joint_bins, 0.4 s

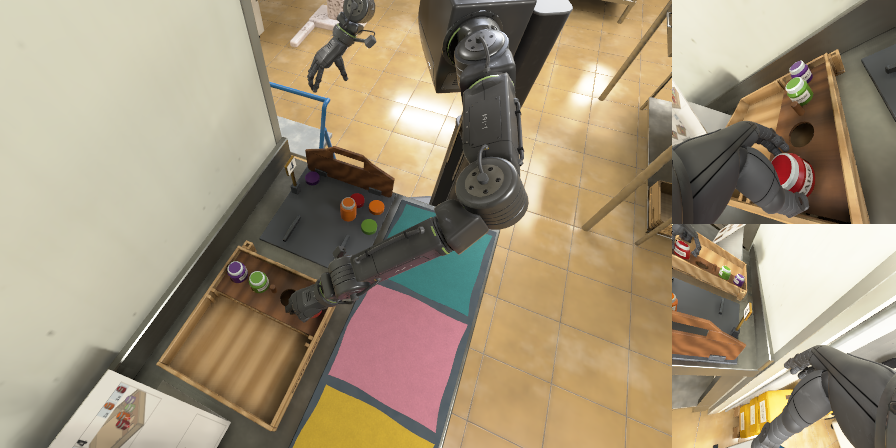R joints 137 13 -139 140 45 -43 124, 378 -29 223, 0 0 -100, 92 39 0, 81, tips 13 -10 103, 18 89 104, 3 90 105, -11 90 102, -24 88 86. L joints 69 84 -103 77 102 -21 -6, 458 568 57, -3 -4 -100, -99 -12 3, 54, tips 13 -6 104, 20 -72 105, 5 -72 105, -8 -33 55, -18 -33 50. Torso joints 844. Base. Camera 381 839 857, 0 -53 -85, -100 5 -3

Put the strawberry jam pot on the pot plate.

128 128 128 128 128 128 128 255 128 128 128 128 128 128 128 128 128 128 128 128 128 128 128 138 141 135 143 110 112 142 179 128 130 128 128 127 128 128 126 128 128 128 128 128 128 128 128 128 128 128
